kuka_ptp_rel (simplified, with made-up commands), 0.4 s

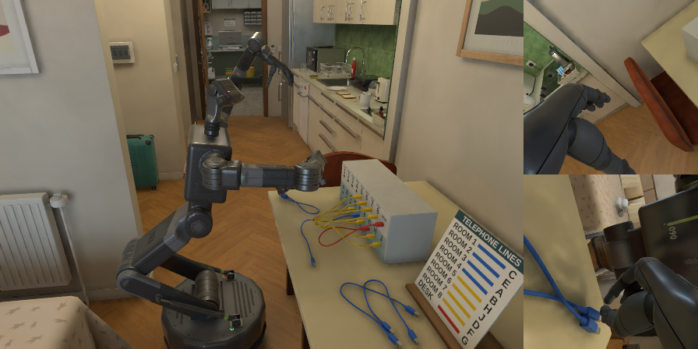R joints 97 11 -98 80 141 -99 -147, 352 23 825, -38 40 -84, -87 -46 17, 0, tips 16 37 122, 17 54 122, 6 44 72, -10 40 64, -21 39 57. L joints 155 52 -83 87 101 -112 38, 400 300 1265, 0 0 -100, -100 0 0, 96, tips 15 12 123, 21 -106 124, 4 -106 125, -13 -107 122, -28 -104 102. Torso joints 178. Base. Camera 50 -1405 1557, 14 91 -40, 99 -16 -2

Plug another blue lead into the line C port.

R: PTP_REL {A1 -1.00, A2 -0.83, A3 -0.02, A4 -2.16, A5 -0.58, A6 -0.74, A7 -1.22}
R: GRIP(10.4)
R: SET_thumb({thumb_x 0.2, thumb_y -7.2, thumb_z 1.9})
R: SET_index({index_x -1.0, index_y 6.7, index_z 2.2})
R: SET_middle({middle_x 0.0, middle_y 0.0, middle_z 2.6})
R: SET_ring({ring_x 0.0, ring_y 0.0, ring_z 2.1})
R: SET_little({little_x 0.0, little_y -0.1, little_z 2.1})
L: PTP_REL {A1 -0.07, A2 -0.03, A3 -0.03, A4 -0.08, A5 -0.04, A6 0.06, A7 -0.06}
